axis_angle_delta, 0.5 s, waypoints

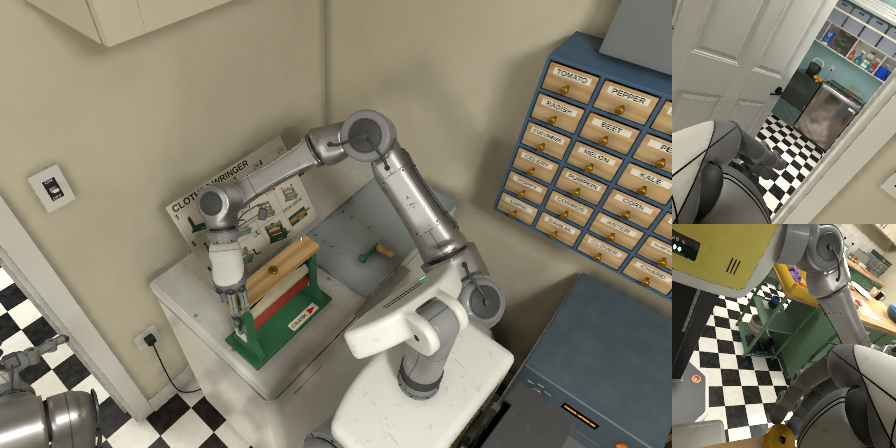R 484 59 247, 0 1 -100, -80 60 0, 28, tips 15 29 134, 26 73 135, 6 73 135, -11 46 62. L 606 422 376, 62 -65 -44, -69 -72 7, 104, tips 9 10 133, 25 -112 135, 6 -113 135, -11 -113 131. Base. Camera -74 334 1124, 47 -49 -73, -71 -70 1

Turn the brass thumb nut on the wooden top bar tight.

right position: -0.1 0.1 0.0; rotation: 0.00 0.00 1.00 61.7; gripper: 3.0; thumb: 0.0 0.0 0.0; index: 0.0 0.1 0.0; middle: 0.0 0.0 0.0; ring: 0.0 -0.2 0.8
left position: -0.1 0.0 0.0; rotation: 0.46 -0.37 -0.80 0.2; middle: 0.0 0.0 0.0
base: 0.0 0.0 0.0
